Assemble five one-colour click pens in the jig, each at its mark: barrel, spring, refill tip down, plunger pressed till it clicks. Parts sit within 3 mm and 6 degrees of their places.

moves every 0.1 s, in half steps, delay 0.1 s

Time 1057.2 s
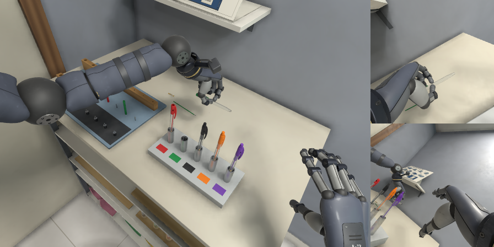C547 R565593303493543590497410543096t515488623i521606624m504606625r487607622l472604602e550566180 L530611380518597484431501427000t518464606i519445608m506456565r490457558l478459553e434579334

L479398507526510528500
L480414499526512524500
L480432491526514523500
L484452486527518518500
L486464484526522514500
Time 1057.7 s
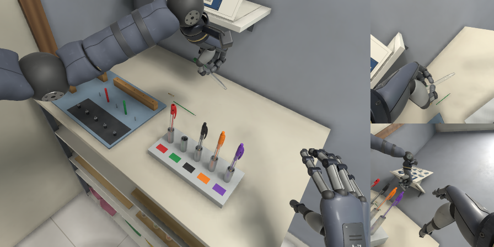C547 R565593303493543590497410543096t515488623i521606624m504606625r487607622l472604602e550566180 L523587382495600508424501435000t518464606i519445608m506456565r490457558l478459553e436569341

L487476480526524514500
L487478480526524514500
L487480478526524512500
L488480475526524512500
L488484473526524512500
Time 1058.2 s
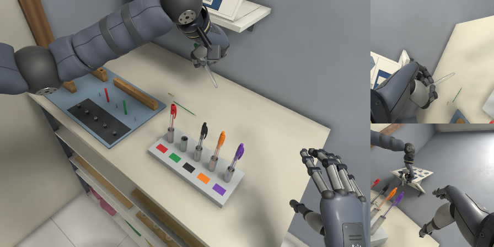C547 R565593303493543590497410543096t515488623i521606624m504606625r487607622l472604602e550566180 L519579378487593535412505453000t518464606i519445608m506456565r490457558l478459553e432569344

L486484476524524513500
L488488473524524513500e478494515
L488488473526524512500
L488490471526524512500
L490490471526524512500
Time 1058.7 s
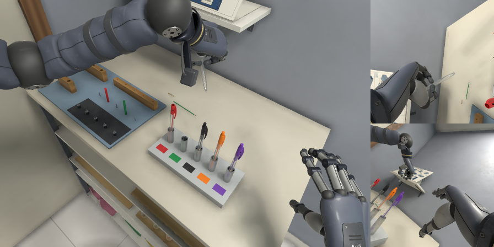C547 R565594303493543590497410543096t515488623i521606624m504606625r487607622l472604602e550566180 L516574372488580559403503475000t518464606i519445608m506456565r490457558l478459553e426568347

L490494473525526506500
L490494473524526500500
L488498473524526497500
L488498473523528495500
L488500471525528494500
